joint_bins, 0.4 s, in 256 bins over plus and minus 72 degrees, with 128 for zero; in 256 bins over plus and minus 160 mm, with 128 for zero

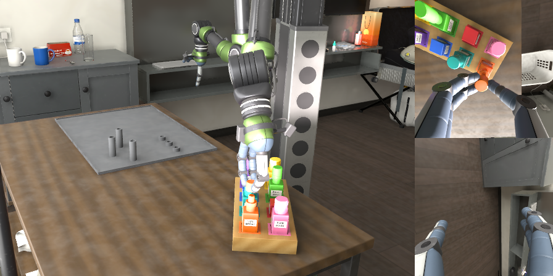R joints 66 -17 125 0 -109 0, 225 -539 79, 26 -58 -77, 31 -71 63, 126, tips 0 -75 146, 12 74 147, -12 74 147. L joints 74 27 84 -15 -78 -157, 222 796 146, 1 -6 -100, -15 99 -6, 12, tips 0 13 144, 12 -15 146, -12 -16 146. Torso joints 635. Base. Camera 430 1627 574, -12 -92 -36, -99 12 2

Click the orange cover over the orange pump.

128 128 128 128 128 128 255 128 128 128 128 128 128 128 128 128 128 129 123 128 129 128 0 128 128 128 128 128 128 128 128 128 128 128 128 128
